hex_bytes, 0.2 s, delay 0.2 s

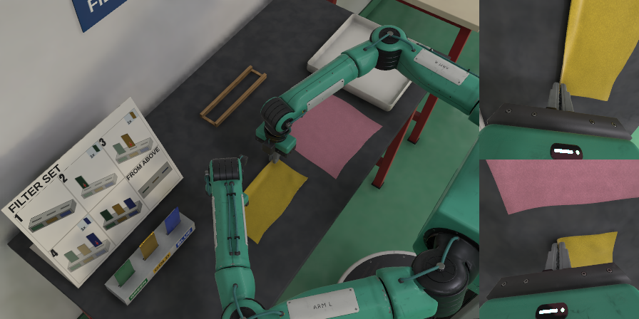R 100 1246 841, 1 100 0, 79 0 -61, 3. L -36 1246 657, 0 100 0, 79 0 -61, 3. Base. Camera 1267, 0 83 56, 100 0 0

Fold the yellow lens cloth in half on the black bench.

7F67F37AD800800800D668067F67B0800800800D69800800800
